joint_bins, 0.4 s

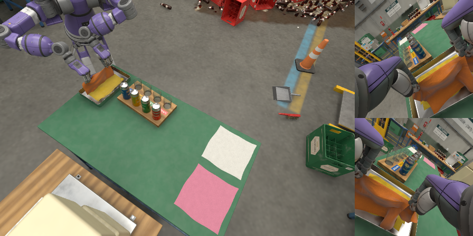R joints 113 61 -98 119 -125 51 -132, 514 -165 125, 8 3 -100, 92 39 8, 0, tips 12 36 123, 21 43 123, 4 46 125, -13 47 122. L joints 124 9 -108 115 59 -98 129, 450 -23 125, 7 4 -100, -92 -38 -8, 0, tips 18 -36 123, 17 -48 125, 5 -42 123, -13 -47 122. Torso joints 445. Base. Camera 1479 -205 1035, -41 34 -85, 55 83 6

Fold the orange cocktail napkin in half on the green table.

148 129 138 129 165 150 111 0 128 128 128 128 128 128 128 128 128 128 128 128 140 134 149 130 151 120 115 0 128 128 128 128 128 128 128 128 128 128 128 128 128 128 128 128
